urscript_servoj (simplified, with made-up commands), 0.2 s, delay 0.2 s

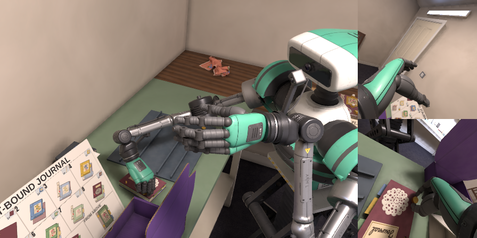R joints 58 27 -48 54 87 -97 -104, 516 -187 42, 1 0 -100, -52 85 0, 13, tips 14 27 124, 15 68 125, 7 43 74, -10 40 65, -21 40 59. L joints 59 30 -7 131 24 -84 99, 500 179 610, 73 -67 -11, -68 -70 -22, 96, tips 15 12 123, 21 -106 124, 4 -106 125, -13 -107 122, -28 -104 102. Torso joints 293. Base. Camera 708 705 979, -27 -79 -56, -96 28 6
right: servoj([1.0096, 0.4747, -0.8392, 0.9467, 1.5177, -1.6987, -1.8238])
right: rq_move(220)
right: set_thumb([0.014, 0.027, 0.124])
right: set_index([0.015, 0.068, 0.125])
right: set_middle([0.007, 0.043, 0.074])
right: set_ring([-0.010, 0.040, 0.065])
right: set_little([-0.021, 0.040, 0.059])
left: servoj([1.0265, 0.5171, -0.1161, 2.2859, 0.4256, -1.4712, 1.7344])
left: rq_move(0)
left: set_thumb([0.015, 0.012, 0.123])
left: set_index([0.021, -0.106, 0.124])
left: set_middle([0.004, -0.106, 0.125])
left: set_ring([-0.013, -0.107, 0.122])
left: set_little([-0.028, -0.104, 0.102])
set_torso([0.293])
set_base([0.000, 0.000, 0.0000])

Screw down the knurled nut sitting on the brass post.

right: servoj([1.0060, 0.4808, -0.8352, 0.9582, 1.5192, -1.6968, -1.8118])
right: rq_move(252)
right: set_thumb([0.016, 0.036, 0.125])
right: set_index([0.016, 0.059, 0.126])
right: set_middle([0.006, 0.043, 0.074])
right: set_ring([-0.010, 0.040, 0.066])
right: set_little([-0.021, 0.039, 0.060])
